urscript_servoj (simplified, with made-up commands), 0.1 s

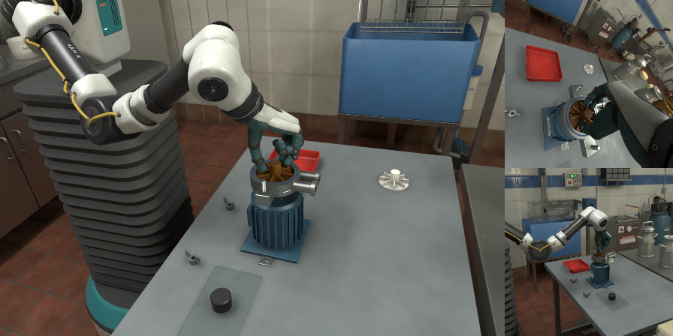R joints 47 23 81 48 -99 -40, 591 -310 187, 0 0 -100, 69 73 0, 34, tips 15 22 124, 23 72 125, 6 72 125, -9 40 66, -21 39 60. Torso joints 340. Base. Camera 745 -889 552, -27 80 -53, 96 29 -6
servoj([0.8128, 0.3950, 1.4193, 0.8388, -1.7363, -0.6896])
rq_move(164)
set_thumb([0.015, 0.022, 0.124])
set_index([0.023, 0.072, 0.125])
set_middle([0.006, 0.072, 0.125])
set_ring([-0.009, 0.040, 0.066])
set_little([-0.021, 0.039, 0.060])
set_torso([0.340])
set_base([0.000, 0.000, 0.0000])

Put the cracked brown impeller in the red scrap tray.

servoj([0.8039, 0.3928, 1.4146, 0.8347, -1.7238, -0.6977])
rq_move(185)
set_thumb([0.015, 0.027, 0.124])
set_index([0.023, 0.067, 0.125])
set_middle([0.006, 0.068, 0.125])
set_ring([-0.010, 0.040, 0.065])
set_little([-0.021, 0.039, 0.059])
set_base([0.000, 0.000, 0.0003])
